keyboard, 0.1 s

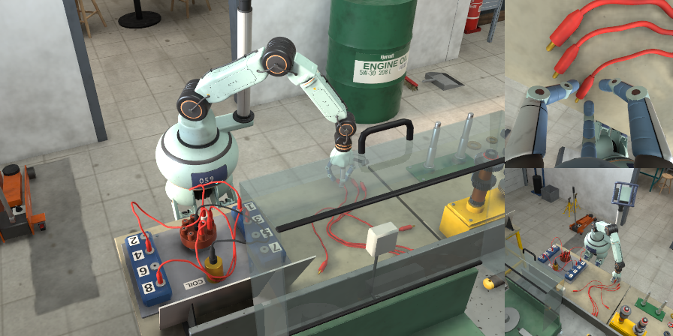R 302 1251 1562, 0 100 -1, -88 0 -47, 36, tips 0 -26 147, 23 13 147, -22 13 147. Base. Camera 1280, -2 60 80, 100 3 0

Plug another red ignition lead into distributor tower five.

> f5 x1
